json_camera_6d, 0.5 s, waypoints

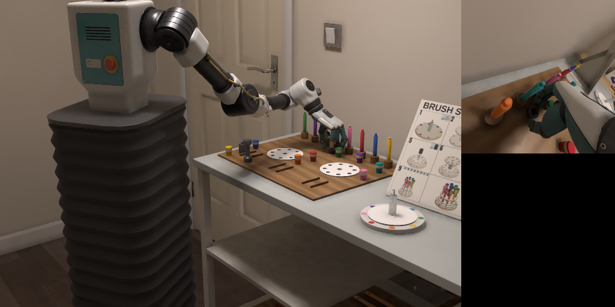R 358 -26 2094, 3 95 32, 89 12 -44, 37, tips 14 21 124, 24 73 125, 6 73 126, -10 40 66, -22 39 60. Base. Camera 691, -3 -95 -32
{"arm": {"position": [0.358, -0.026, 2.094], "rotation": [0.456, -0.301, 0.838, 0.890, 0.123, -0.440], "gripper": 0.037, "thumb": [0.014, 0.021, 0.124], "index": [0.024, 0.073, 0.125], "middle": [0.006, 0.073, 0.126], "ring": [-0.010, 0.040, 0.066], "little": [-0.022, 0.039, 0.060]}, "base": [0.000, 0.000, 0.000]}

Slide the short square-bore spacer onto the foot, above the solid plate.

{"arm": {"position": [0.359, -0.017, 2.098], "rotation": [0.456, -0.301, 0.838, 0.890, 0.123, -0.440], "gripper": 0.035, "thumb": [0.015, 0.023, 0.124], "index": [0.024, 0.071, 0.125], "middle": [0.006, 0.070, 0.125], "ring": [-0.010, 0.040, 0.066], "little": [-0.021, 0.039, 0.060]}, "base": [0.000, 0.000, 0.000]}
